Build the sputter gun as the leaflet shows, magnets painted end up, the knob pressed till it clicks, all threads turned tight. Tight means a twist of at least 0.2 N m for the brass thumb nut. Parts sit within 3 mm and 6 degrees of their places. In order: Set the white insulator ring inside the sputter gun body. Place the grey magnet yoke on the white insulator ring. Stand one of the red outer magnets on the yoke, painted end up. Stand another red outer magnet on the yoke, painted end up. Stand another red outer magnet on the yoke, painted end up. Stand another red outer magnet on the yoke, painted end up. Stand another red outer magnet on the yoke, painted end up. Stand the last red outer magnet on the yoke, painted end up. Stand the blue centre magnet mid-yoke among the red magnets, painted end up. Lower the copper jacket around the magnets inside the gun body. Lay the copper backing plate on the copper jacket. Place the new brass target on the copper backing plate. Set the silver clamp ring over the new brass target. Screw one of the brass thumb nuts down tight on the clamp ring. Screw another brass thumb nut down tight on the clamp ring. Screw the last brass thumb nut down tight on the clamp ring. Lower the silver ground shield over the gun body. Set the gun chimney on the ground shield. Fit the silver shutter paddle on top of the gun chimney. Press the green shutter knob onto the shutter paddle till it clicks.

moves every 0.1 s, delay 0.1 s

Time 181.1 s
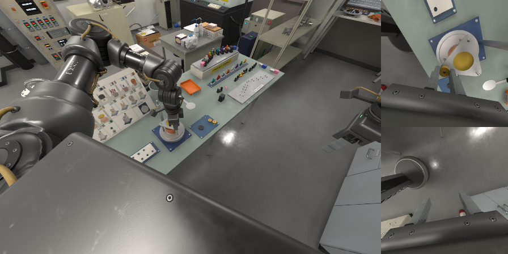C556 R615595298500600500580500561069e639509244 L480640343500600500488500599023e426546355

hold
hold
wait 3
L499501500500511500500
L499501500500523500500
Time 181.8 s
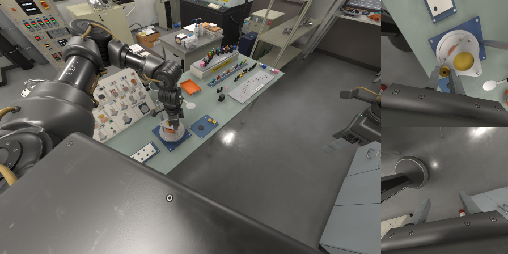C556 R615595298500600500580500561069e639509244 L480640343500600500488500599023e426546355

L499501500500537500500e502496500
L499501500500547500500
L499501500500552500500
L500501501500553500500
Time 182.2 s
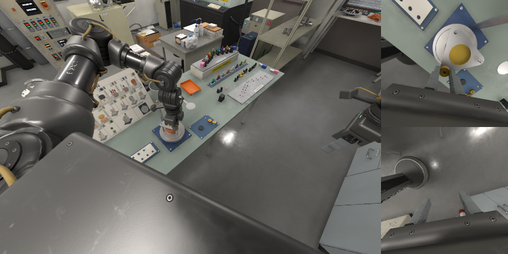C556 R615596298500600500580500561069e639509244 L480641343500600500536500593023e426546355

L500501501501554500500
L500501501501554500500e504495500
L500501501500553500500
L500501501500554500500
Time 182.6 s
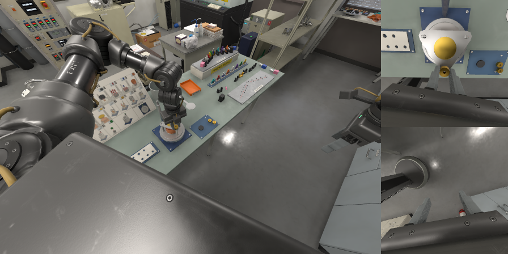C556 R615596298500600500580500561069e639509244 L480641344500600500586500551023e427545355

L500501501501554500500
L501500500501553500500
L501500500500553500500e504496500
L501500500500553500500
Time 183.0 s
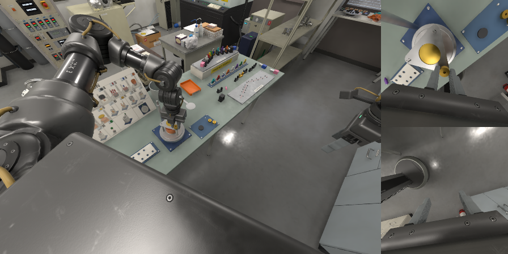C556 R615596298500600500580500561069e639509244 L480641344500600500594500467023e427544355

L501500500500553500500
L501500500500552500500e503495500
L501500500501552500500
L501500499501553500500
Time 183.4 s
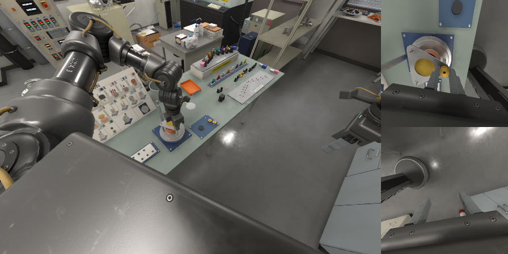C556 R615596298500600500580500561069e640509244 L480641343500600500545500410023e428542355

L501500499500554500500
L501500499500553500500e502497500
L501500499500552500500
L500500499500553500500
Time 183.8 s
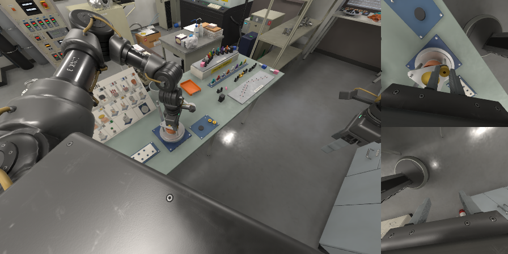C556 R615596298500600500580500561069e640509244 L480641343500600500470500405023e429541355

L500500499500554500500e504496499
L500500499500552500500
L500500499500543500500
L500500499500530500500
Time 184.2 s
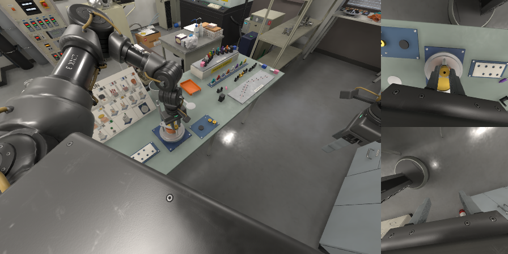C556 R615595298500600500580500561069e639509244 L480640343500600500412500452023e430539355

L500500499500517500500
hold
hold
hold
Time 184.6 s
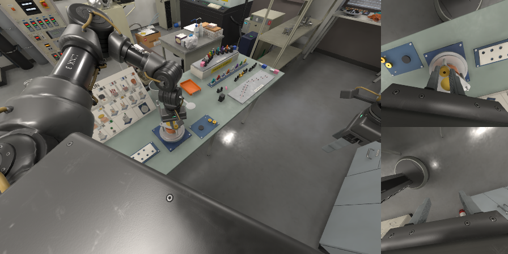C556 R615595298500600500580500561069e639509244 L480640343500600500402500479023e430539355

L500500499500497500510
L500500499500493500509
L500500499500484500500
L500500499500475500500
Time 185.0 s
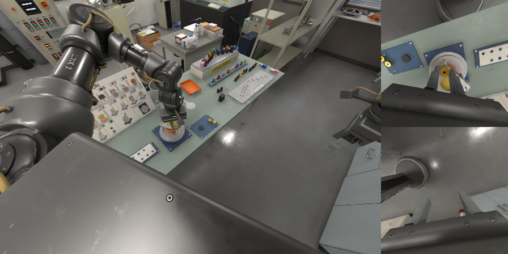C556 R615595298500600500580500561069e639509244 L480640343500600500403500477023e430539355

L500500500500462500500e502500500
L500500500500452500500
L500500500500447500500
L499501500500445500500
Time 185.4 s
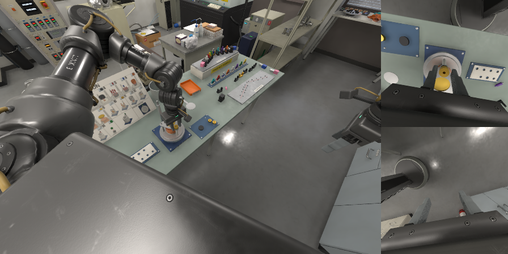C556 R615596298500600500580500561069e639509244 L480641343500600500428500430032e430540355

L500500500500445500500e500502500
L500499500500446500500
L500499500500445500500
L500500500500445500500
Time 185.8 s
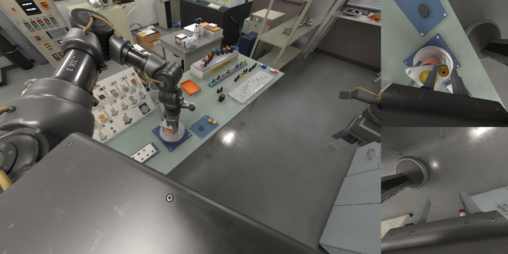C556 R615596298500600500580500561069e640509244 L480641343500600500489500401032e429541355

L500500500501445500500e501503500
L500500500500445500500
L500500500500445500500
L500500499500446500500e500501500
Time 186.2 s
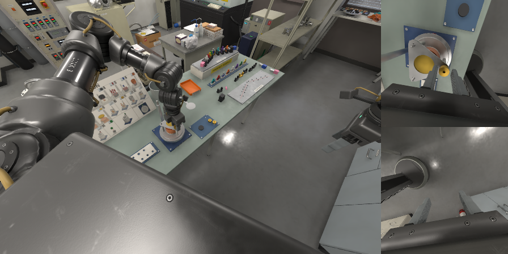C556 R615596298500600500580500561069e639509244 L480641343500600500572500430032e428543355

L500500500500446500500
L500500500500445500500
L500500500500444500500
L499500500500445500500e500501500
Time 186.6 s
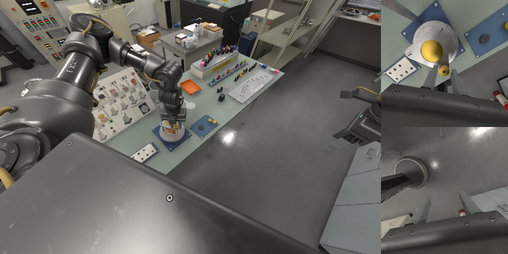C556 R615595298500600500580500561069e639509244 L480640343500600500600500502032e428544355

L500500500500445500500
L500500500500445500500
L500500499500445500500
L500500500500446500500e499502500
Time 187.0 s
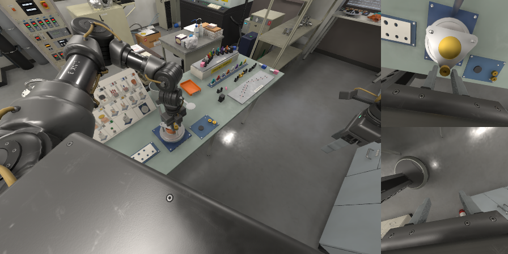C556 R615596298500600500580500561069e640509244 L480641343500600500568500573032e427546355

L500500500500446500500
L500500500500445500500
L500499499500445500500e500501500
L500500499500447500500
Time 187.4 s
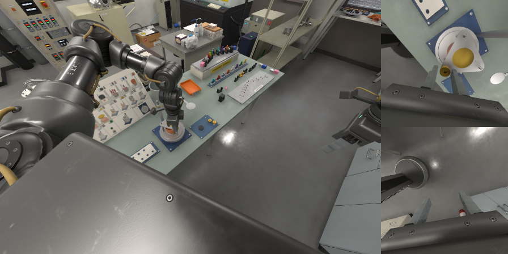C556 R615596298500600500580500561069e639509244 L480641343500600500496500600032e427547355

L500500500500457500500
L500501500500467500480
L500501501500479500500
L500502501500489500500
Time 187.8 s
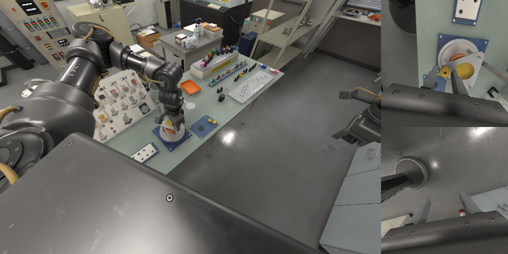C556 R615596298500600500580500561069e639509244 L480641343500600500437500577032e427548355

L501502499
L501502499500501500500
L501502499500511500500
L501502499500524500500e500497501
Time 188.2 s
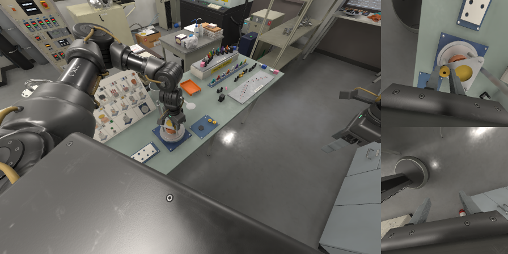C556 R615596298500600500580500561069e640509244 L480641343500600501429499571023e427548355

L501502499500539500500
L501502499500550500500
L501502499500555500500e502497500
L501502499500557500500
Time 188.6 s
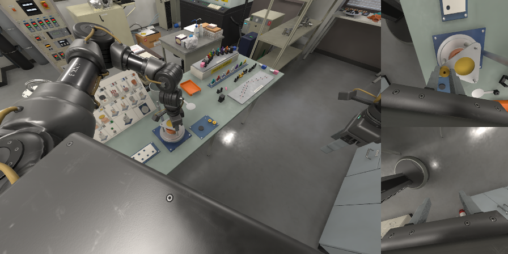C556 R615597298500600500580500561069e640510245 L480642343500600501472499596023e427548355

L501502499500558500500
L501502499500557500500
L501502499500557500500e504496500
L501502499500558500500
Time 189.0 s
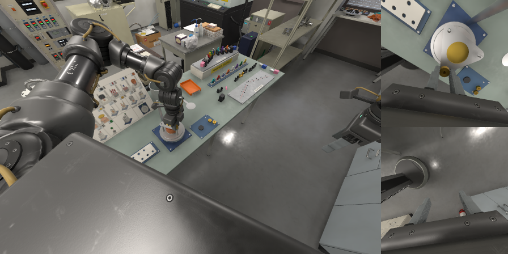C556 R615595298500600500580500561069e640509244 L480641343500600501550499586023e427546355

L501502499500557501500
L501502499500557501500
L501502499500557500500e502498500
L501502499499557500500
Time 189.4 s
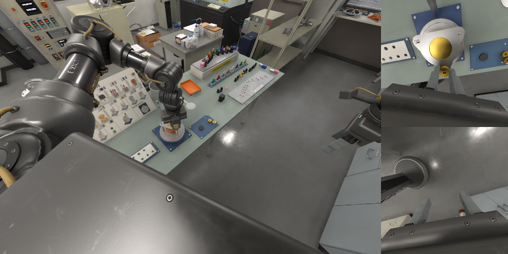C556 R615596298500600500580500561069e640509244 L480641343500600501597500523023e428545355

L501502499499558500500
L501502499500557500500e502498500
L501502499500557500500
L501502499500557500500
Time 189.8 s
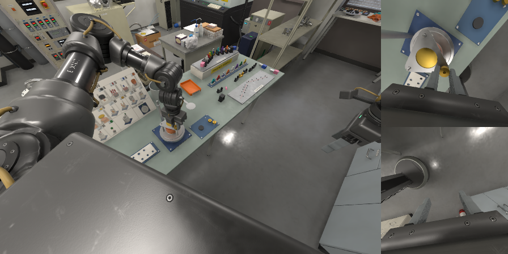C556 R615596298500600500580500561069e640509244 L480641343500600501583500445023e429543355

L501502499500558500500e503496500
L501502499500558500500
L501502499500557501500
L501502499500557501500
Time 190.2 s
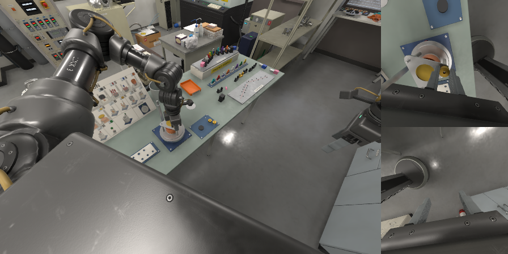C556 R615596298500600500580500561069e640509244 L480641343500600501516500401023e429541355

L501502499500557500500e503497500
L501501499499557500500
L501501499499557500500
L501501499500556500500
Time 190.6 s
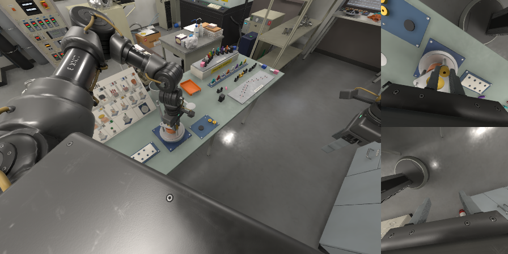C556 R615596298500600500580500561069e640509244 L480641343500600501440500420023e430540355

L501501499500546500500e502497500
L501501499500534500500
L501501499500519500500
hold
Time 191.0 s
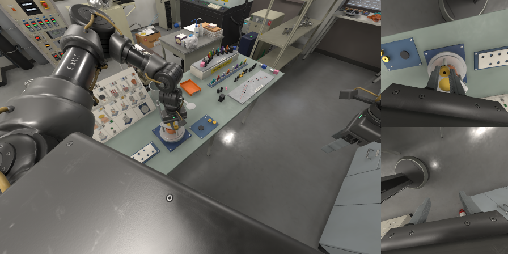C556 R615596298500600500580500561069e640509244 L480642343500600501404500472023e431539355

hold
L500500500500500500500
hold
hold
hold
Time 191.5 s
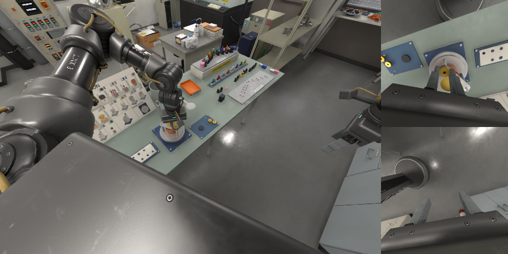C556 R615596298500600500580500561069e639509244 L480642343500600501403500477023e430539355

L501501500500498500510
L501501499499494500509
L501501499499486500500
L500501500500476500500
